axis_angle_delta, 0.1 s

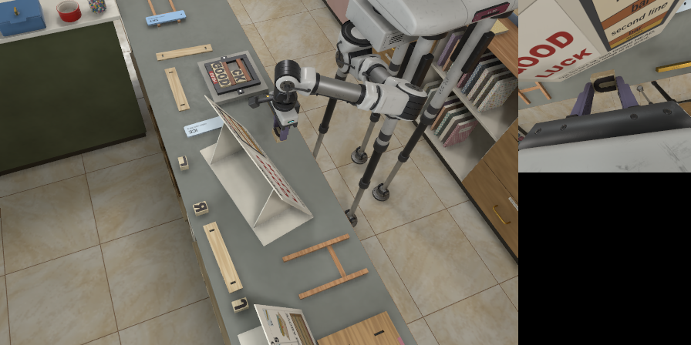R 630 194 221, 0 0 -100, -10 -99 0, 41. Base. Camera 1060 852 1212, -26 -47 -84, -90 43 4

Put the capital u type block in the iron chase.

position: 0.0 0.0 0.0; gripper: 3.5
base: -0.2 -3.9 -0.1
